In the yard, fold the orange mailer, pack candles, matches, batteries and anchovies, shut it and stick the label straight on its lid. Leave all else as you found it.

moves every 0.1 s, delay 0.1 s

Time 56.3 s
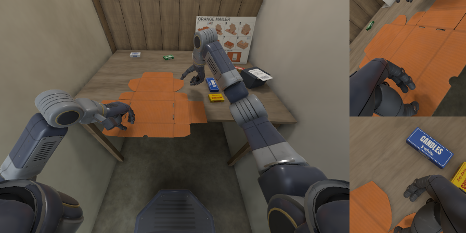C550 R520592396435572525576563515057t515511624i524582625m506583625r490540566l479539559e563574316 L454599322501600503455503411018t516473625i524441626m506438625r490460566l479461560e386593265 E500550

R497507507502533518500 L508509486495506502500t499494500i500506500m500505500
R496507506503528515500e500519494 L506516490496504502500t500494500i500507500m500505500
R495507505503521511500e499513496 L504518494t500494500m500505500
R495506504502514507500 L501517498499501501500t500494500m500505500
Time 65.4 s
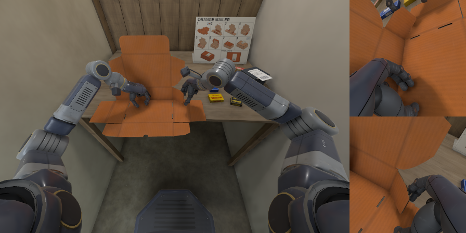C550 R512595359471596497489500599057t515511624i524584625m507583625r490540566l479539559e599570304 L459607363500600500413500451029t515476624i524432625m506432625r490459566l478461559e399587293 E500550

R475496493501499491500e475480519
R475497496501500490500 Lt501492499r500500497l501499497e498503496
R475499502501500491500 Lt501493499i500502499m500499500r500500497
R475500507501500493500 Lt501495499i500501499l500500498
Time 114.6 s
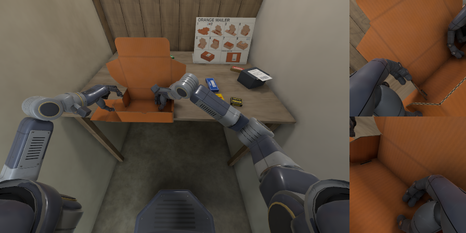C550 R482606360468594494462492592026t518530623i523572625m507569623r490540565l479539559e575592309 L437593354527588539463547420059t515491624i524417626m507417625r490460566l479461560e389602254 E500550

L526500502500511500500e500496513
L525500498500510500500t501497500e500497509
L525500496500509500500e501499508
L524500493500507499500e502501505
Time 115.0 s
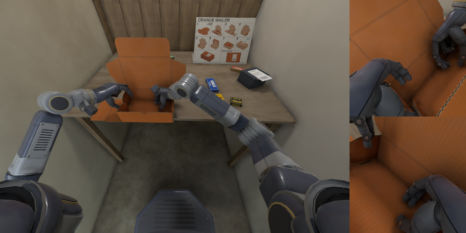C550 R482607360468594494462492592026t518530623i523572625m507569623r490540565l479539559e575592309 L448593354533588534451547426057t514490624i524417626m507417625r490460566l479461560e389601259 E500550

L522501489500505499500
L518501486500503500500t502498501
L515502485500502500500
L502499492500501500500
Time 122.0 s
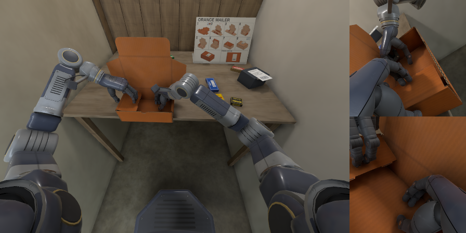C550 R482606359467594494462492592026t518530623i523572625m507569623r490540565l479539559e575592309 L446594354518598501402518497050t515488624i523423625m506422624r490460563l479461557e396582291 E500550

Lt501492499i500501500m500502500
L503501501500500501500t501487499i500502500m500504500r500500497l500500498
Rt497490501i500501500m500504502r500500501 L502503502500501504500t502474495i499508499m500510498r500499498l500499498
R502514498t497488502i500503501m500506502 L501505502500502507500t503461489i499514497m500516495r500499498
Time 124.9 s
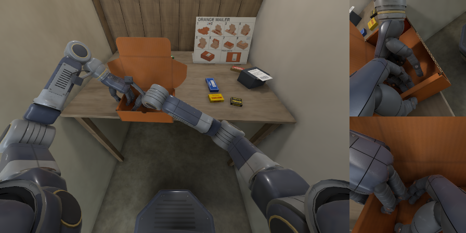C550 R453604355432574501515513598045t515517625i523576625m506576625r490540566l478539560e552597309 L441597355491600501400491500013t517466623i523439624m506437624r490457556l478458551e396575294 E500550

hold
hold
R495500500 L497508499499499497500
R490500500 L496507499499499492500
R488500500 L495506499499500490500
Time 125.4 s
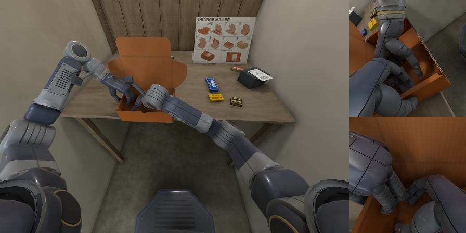C550 R452604355432574501515513598045t515517625i523576625m506576625r490540566l478539560e551596309 L441597355496600501400496499012t516466622i523439624m506437624r490457556l478458551e395577293 E500550

R489500499 L496505499500500489500
R492500499 L497505499500499489500t502474488i498514495m499516493e498511493
R491500499t501501500 L498504499500500489500
R489501499i501500501 L498503499500500489500
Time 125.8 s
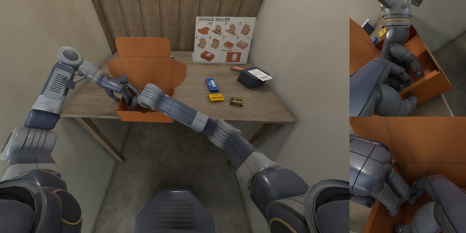C550 R449603356433574501515513598045t513517625i523576625m506576625r490540566l478539560e548595309 L440597355512599501401512499011t517464622i523438624m506438624r490457556l478458551e395581290 E500550

R489502498t503502500i502500501 L499503499499500489500
R490502498t504502500 L501503499499500493500
R491502498t504502499 L502502499500500497500
R493501498
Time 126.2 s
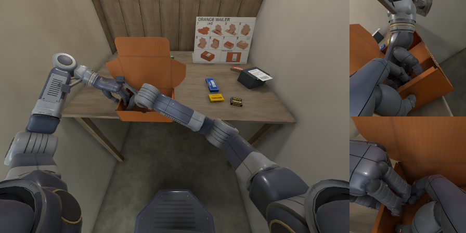C550 R445604356432574501515513598044t514517625i524576626m506576625r490540566l478539560e546594309 L440597355524597500403524499003t517460620i523442623m506441623r490457556l478458551e395584289 E500550

R495500498 Lt502475489i498514495m500515493
Rt505502500
R496500498i501501500
hold
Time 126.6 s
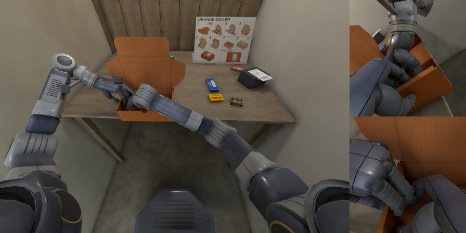C550 R445604356433574501515513598044t513517624i524576626m506576625r490540566l478539560e545594309 L439597355524597500403524499003t517461621i523443624m509443623r490457556l478458551e395584289 E500550

Rt506502501
R498500499t507502501 L505502500500501500500
R504500506500499501500e506498502 L511504506500500505500
R512500513500498501500 L518505513500499509500
R517500518t507502500i501501499 L523505517500499507500
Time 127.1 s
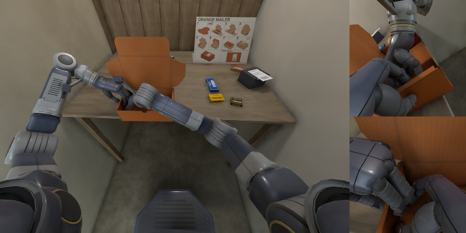C550 R447604359433574500514513598044t515517625i524576626m506576625r490540566l478539560e548594310 L442597358517599501401517498003t517462622i523444624m509443623r490457556l478458551e397581292 E500550

R517500519500500500500 L523505519500500503500
R516500519500501500500 L521505520500501501500
R516499519501502501500i500501500 L521505520500502500500
R517499519 L522505519t502472487i498511495
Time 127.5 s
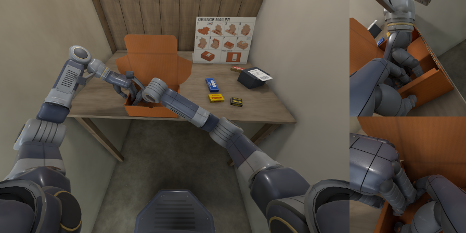C550 R454604366433574500514513598044t516517625i524576624m506576625r490540566l478539560e552594310 L449597365514599500401514499003t517462622i523444623m509443623r490457556l478458551e403577300 E500550

R517499519i500501501 L522505518e518492517
R516499517t504502500 L521505517e516491514
R513499515 L518505515e516493513
R507500509 L512505509
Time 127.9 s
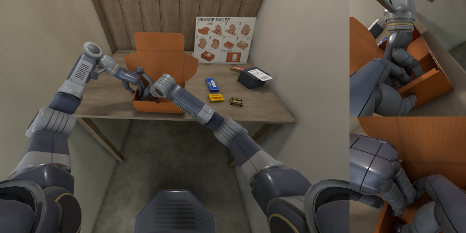C550 R461604374432574501515512598043t516518625i523576625m506576625r490540566l478539560e556593310 L456597373514599500401514500003t517462622i524444623m509443623r490457556l478458551e410572306 E500550

L507505503
Rt503502500
R499500499
Rt503501500i501502501 Lt502476489i498509496m496512493
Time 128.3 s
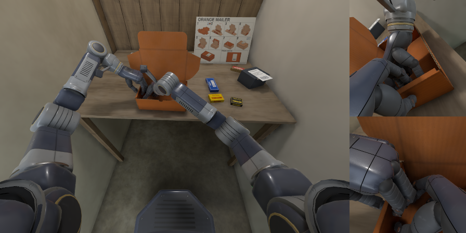C550 R463604375432574501515512598043t516518625i523576625m506576625r490540566l478539560e556593310 L457597375514599501401514499003t517462622i524444623m509443623r490457556l478458551e411572307 E500550

L504507499t502482493i498506498m496509495
R500500499t502501500 L504508499500500501500t501486495i499504498m498507496
R504500499 L504510500t501488497i499502499m500505498
R510500499 L504512500499500501500t501491497i500502499m500505498
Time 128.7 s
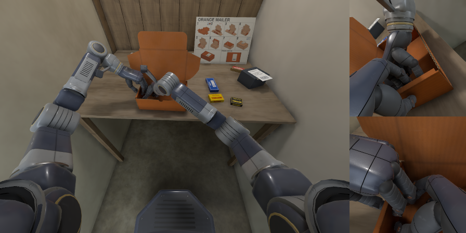C550 R463604375432574502515512598043t517519625i524577626m506576625r490540566l478539560e557594310 L458597375513599501401513500004t516463622i523444623m506443623r490457556l478458551e411572307 E500550

R514500500499500500500t500499500e511500499 L503513500t501492498i500501500m499504499
R515499499t498499500i500499499 L503511499t501492498m500503499
R515499499t497499500 L502514499500500499500t501493498i499500500
R514501499 L502517499499500498500t500492498
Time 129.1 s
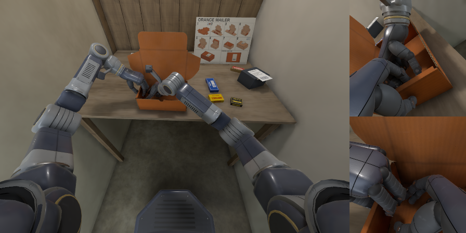C550 R470604375432574501515513598043t516518625i524576625m506576625r490540566l478539560e561595310 L458600375514599502401514500006t516465623i523444624m506443623r490456555l478458551e411574307 E500550

R509500500 L501517499m500502500
Lt500492498m500501500
hold
hold
hold
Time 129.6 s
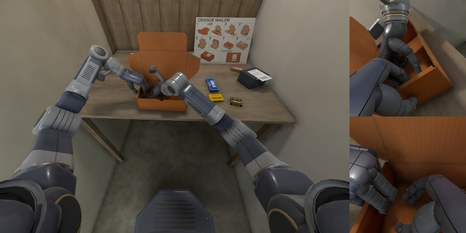C550 R471604375432574501515513598043t515518625i524576625m506576625r490540566l478539560e562596309 L458600375515599503401515500007t516466623i522444623m506444623r490456555l478458551e411574307 E500550

R513491499502497497500t500496500i500504500m500504500 Lt500494498
R525481496504494493500t500490500i500509500m500509500 Lt500498499
R531477495505493492500 Lt500501500i500499500m500499500
R528477496505493492500e521487503 L501514499496500501500t500502500i500498500m500497500
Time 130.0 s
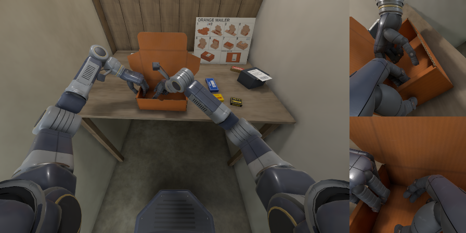C550 R481596374439579500508505600060t515509625i524584625m506584625r490540566l478539560e568593310 L458600375515599503401515500009t516468623i522443623m506443623r490457554l478458551e410575307 E500550

R519473499507491491500e515479507 L501507499496501502500t500503500i500496500m500496500r500500501
R511469502508488489500 L502499499497503503500t500503500i500495500m500495500
R510469502508487490500 L502492499497502504500t500513500i501486501m500485501r500501504l500502504
R514471499508488491500 L501484498498500504500t499522501i501478502m500478502r500503508l500501503
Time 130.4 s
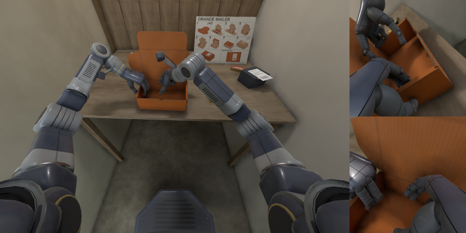C550 R488584373452588501491494599062t515508625i524585625m506585625r490540566l478539560e573583312 L459597374510599500401510502029t516476624i523433624m506432624r490457557l478459553e413572307 E500550

R519473497509489493500 L501476498498496502500i501479502m500479502r500502505l501502505
R522476496508489495500 L501471499497492499500r500503504l500500503
R527480495507490496500 L500465500495486496500r500501503l500500503
R532483493506491498500e524498492 L495462499493480494500t500501500i500498500m500498500r500501503l500500503e490488493
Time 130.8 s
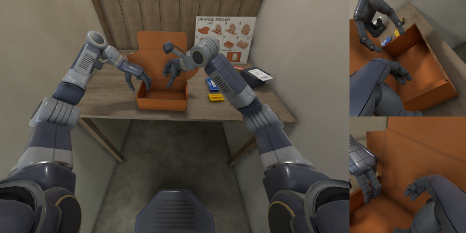C550 R498574372458591504474484595062t515508625i524585625m506585625r490540566l478539560e580579311 L458584375513599496402513486061t515492624i524416626m506415626r490460563l478460557e412566308 E500550

R539484489506492499500e529502487 L476468489492474492500l500500502e470499480
R546485484506492499500e532506483 L455476477492470491500r500500502e456511464
R553487480505492499500e534510478 L444480471493469489500r500499501l501501501e454519454
R559488477504492500500e534512473 L444481470494469488500r500499501e459519451
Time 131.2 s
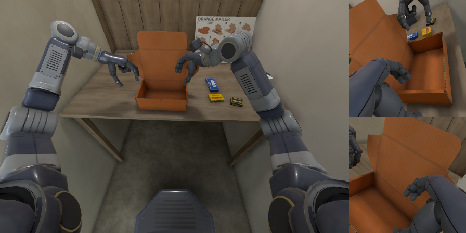C550 R516569366459591507464477591062t515508625i524585625m506585625r490540566l479539560e594581304 L443574367527596494417521449062t515492624i524415626m506415626r490460566l478460559e395569294 E500550

R566491475504493500500e533514469 L445481470495469488500
R566493476503494501500e529514468 L449482471496471489500
R543496484 L469489482498482493500
R515499494500499500500 L490497494
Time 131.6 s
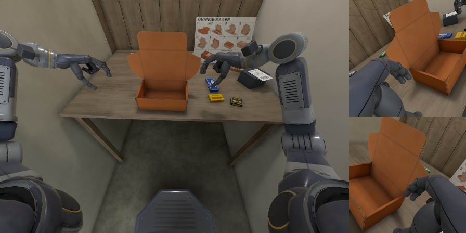C550 R541566358457590508458472586062t515508625i524585625m506585625r490540566l478539560e605587292 L423567357543590504447528420062t515492624i524415626m506415626r490460566l479461559e383576275 E500550

hold
hold
hold
hold
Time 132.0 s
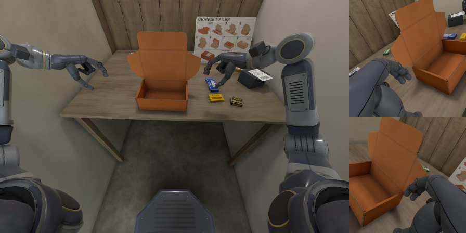C550 R541566358458590508457473586062t515508625i524585625m506585625r490540566l478539560e605586291 L423568357543590503447528420062t515492624i524415626m506415626r490460566l479461559e384576275 E500550

R500499498 L501498497
R500499498 L500498497
hold
R501499498
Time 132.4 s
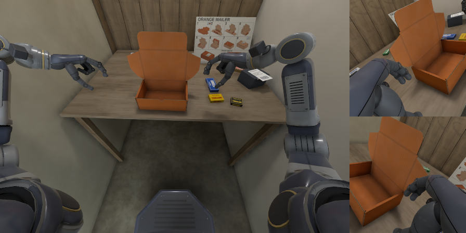C550 R541566357458590508457473586062t515508625i524585625m506585625r490540566l478539560e606586292 L423567356543590503447528420062t515492624i524415626m506415626r490460566l479461559e383576274 E500550

hold
hold
L501499499
R500496499 L501495499
R500490499e499490501 L500489499e501491501
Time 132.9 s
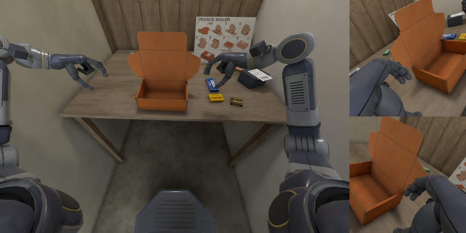C550 R541566357458590508457473586062t515508625i524585625m506585625r490540566l479539560e606586292 L423567356543590503447527420062t515492624i524415626m506415626r490460566l479461559e383575275 E500550

R500483499e499483500 L500483499e501483500
R500477499e499478500 L501477498e500478501
R501473499e500475502 L501473498e500476502
R501474499e500475503 L500473499e500476503
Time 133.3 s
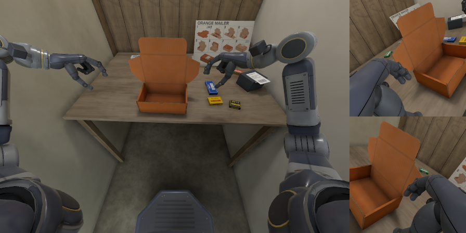C550 R541564357458590508457473586062t515508625i524585625m506585625r490540566l479539560e606585292 L423566356543590503447528420062t515492624i524415626m506415626r490460566l479461559e383575275 E500550

R500479499e499480501 L500479499e501480502
R500481499e499481500 L501481499e501481501
R500479499e500479500 L501479499e500479501
R501480499e500480500 L501480499e500480501
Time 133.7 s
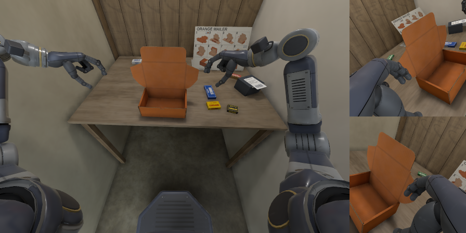C550 R541564357458590508457473586062t515508625i524585625m506585625r490540566l479539560e606585292 L423565356543590503447528420062t515492624i524415626m506415626r490460566l479461559e383575275 E500550

R501480499e499481501 L500480499e500481501
R501481499e499482501 L500481499e501482501
R500481499e499482500 L501481499e501482501
R500480499e499480500 L501480499e501480500
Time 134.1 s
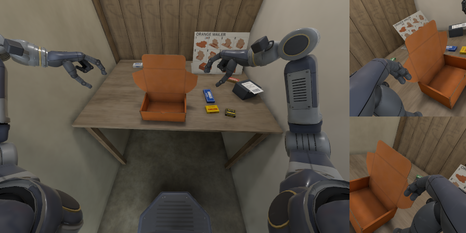C550 R541564357458590508457473586062t515508625i524585625m506585625r490540566l478539560e606584292 L423565356543590503447528420062t515492624i524415626m506415626r490460566l479461559e383574275 E500550

R500482498e500481499 L501481499e500480499
R500487498e500486498 L500487499e500485499
L500494499
hold
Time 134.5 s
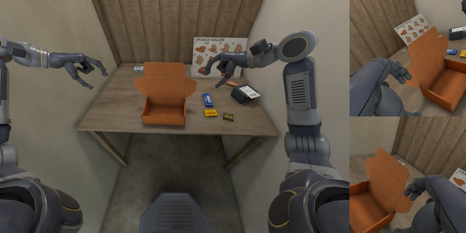C550 R541566357458590508457473586062t515508625i524585625m506585625r490540566l479539560e606586292 L423567356543590503447528420062t515492624i524415626m506415626r490460566l479461559e383576275 E500550

hold
R501498499
hold
hold
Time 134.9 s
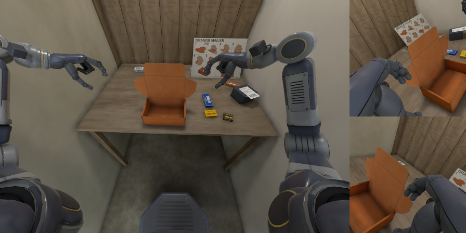C550 R541565357458590508457473586062t515508625i524585625m506585625r490540566l479539560e606586291 L423567356543590503447527420062t515492624i524415626m506415626r490460566l479461559e383575275 E500550

B504500498
B513500494
L501500500 B524500490
B534500486
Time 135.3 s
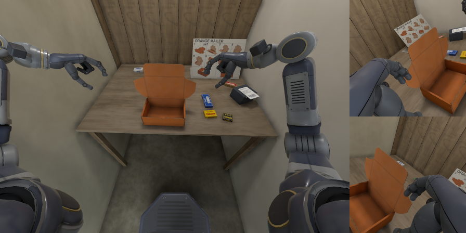C550 R541565358458590508457472586062t515508625i524585625m506585625r490540566l479539560e606586293 L423566357543590503447528420062t515492624i524415626m506415626r490460566l479461559e384576277 E500550

B542500483
B548500480
B551500478
B553500477
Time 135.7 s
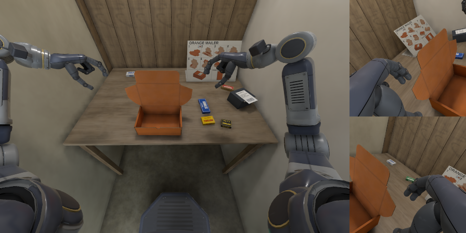C550 R541566357458590508457473586062t515508625i524585625m506585625r490540566l479539560e606586294 L423567356543590503447527420062t515492624i524415626m506415626r490460566l479461559e384576279 E500550

B553500477
B552500478
B548500480
B542500482
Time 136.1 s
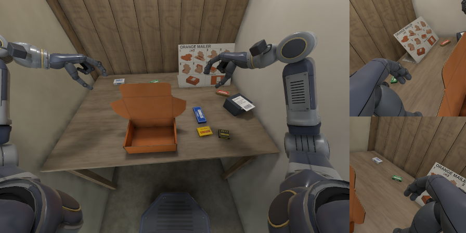C550 R541565357458590508457473586062t515508625i524585625m506585625r490540566l479539560e606586291 L423567356543590503447527420062t515492624i524415626m506415626r490460566l479461559e383576274 E500550

B534500485
B525501489
B515501493
hold
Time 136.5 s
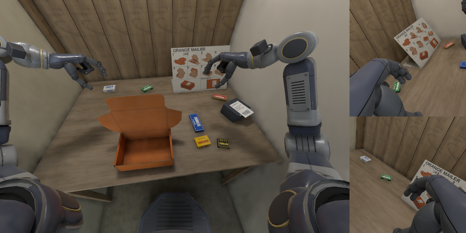C550 R541565356458590508457473586062t515508625i524585625m506585625r490540566l479539560e606586290 L423567355543590502447527420062t515492624i524415626m506415626r490460566l479461559e383575273 E500550

hold
hold
hold
hold
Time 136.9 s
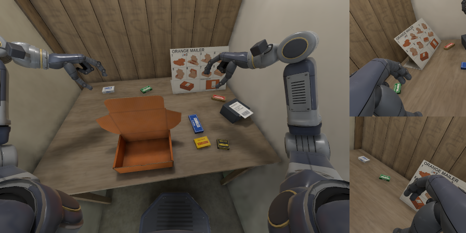C550 R541565357458590508457472586062t515508625i524585625m506585625r490540566l479539560e606586292 L423566356543590503447528420062t515492624i524415626m506415626r490460566l479461559e383576275 E500550

hold
hold
hold
hold
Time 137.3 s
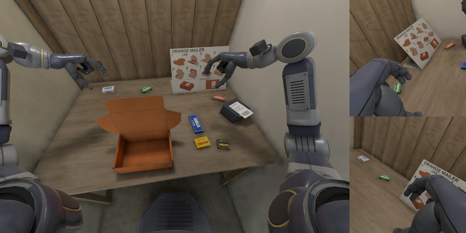C550 R541565357458590508457473586062t515508625i524585625m506585625r490540566l479539560e606586291 L423567356543590503447527420062t515492624i524415626m506415626r490460566l479461559e383576274 E500550

hold
R498516499t500496500i500505500m500505500
R495533499500498499500t500489500i500511500m500511500
R494541499502487496500t500490500
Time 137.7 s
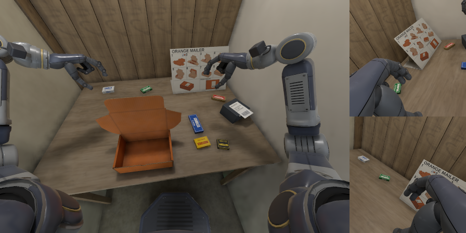C550 R540572357458591507456473586072t515504625i524590625m506590626r490540566l478539560e604591290 L423567356543590503447528420062t515492624i524415626m506415626r490460566l479461559e383576274 E500550

R493542499504476492500
R493539499505471490500
R493534499506469490500e493499508
R494530499506469490500
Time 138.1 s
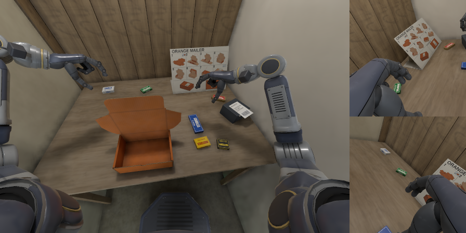C550 R537590357469595499423476559084t515497625i524596625m506596625r490540566l479539560e601596290 L423567356543590503447528420062t515492624i524415626m506415626r490460566l479461559e383576274 E500550

R494529499506469490500
R494529499506469489500
R494529499506469489500
R494532498505469490500
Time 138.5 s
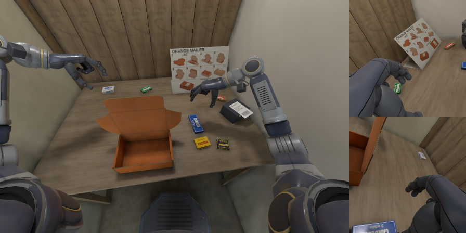C550 R535601356484599496403485522084t515497625i524596625m506596625r490540566l478539560e596593297 L423567356543590503447528420062t515492624i524415626m506415626r490460566l479461559e383575274 E500550

R493535498505471490500
R494537498505476492500e487497510
R495534498503483494500e491500505
R498521499502492497500
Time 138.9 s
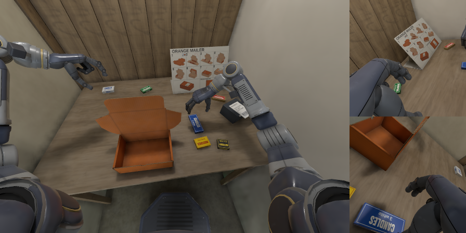C550 R533617356498600499402498482084t515497625i524596625m506596625r490540566l479539560e590592301 L423567356543590503447528420062t515492624i524415626m506415626r490460566l479461559e384576274 E500550

R500507499
hold
R500499499500500500500
hold
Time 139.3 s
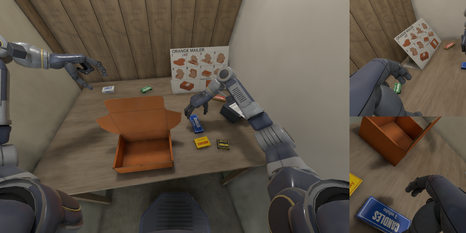C550 R532621356500600500403500478084t515497625i524596625m506596625r490540566l478539560e590592301 L423567356543590503447528420062t515492624i524415626m506415626r490460566l479461559e383576274 E500550

hold
R501499499
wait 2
R501499500
hold
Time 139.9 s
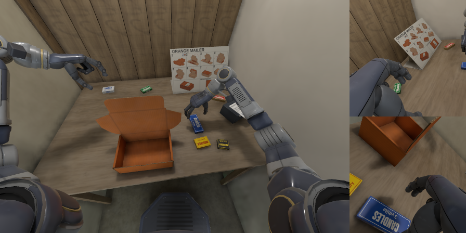C550 R532620356500600500403500477084t515497625i524596625m506596625r490540566l478539560e590592301 L423567356543590503447528420062t515492624i524415626m506415626r490460566l479461559e383576274 E500550

hold
hold
R503509498t500504500i499494500m500495500
R504519498
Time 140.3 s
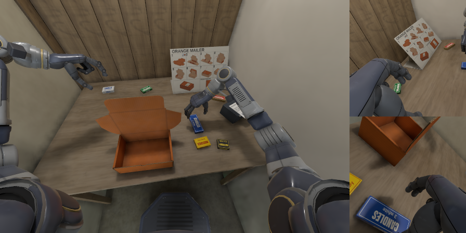C550 R533622356500600500403500477082t515498625i524595625m506595625r490540566l478539560e590593301 L423567356543590503447528420062t515492624i524415626m506415626r490460566l479461559e383576274 E500550

R504523498t500504500i500494500m500495500
R504523498500501500500t500504500i500494500m500495500
R503523499t500504500i500494500m500495500
R502522499t500504500i500495500m500495500
